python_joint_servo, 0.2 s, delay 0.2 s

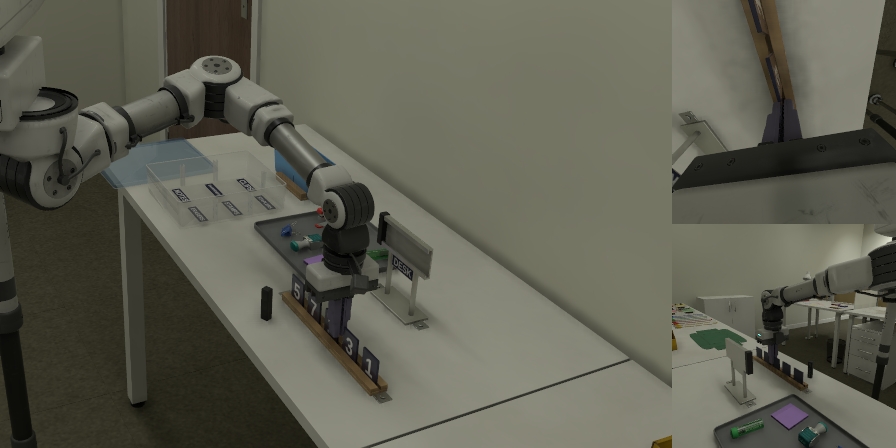R joints -51 100 103 110 85 75 8, 708 -17 41, 0 0 -100, -90 -43 0, 3. Torso joints 571. Camera 571 -1238 846, 9 89 -45, 100 -7 7
arm.servo_j([-0.893, 1.745, 1.795, 1.919, 1.476, 1.303, 0.133])
arm.gripper.move(0.003)
torso.move(0.571)

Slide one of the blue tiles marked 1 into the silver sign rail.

arm.servo_j([-0.904, 1.782, 1.746, 1.924, 1.425, 1.337, 0.142])
arm.gripper.move(0.000)
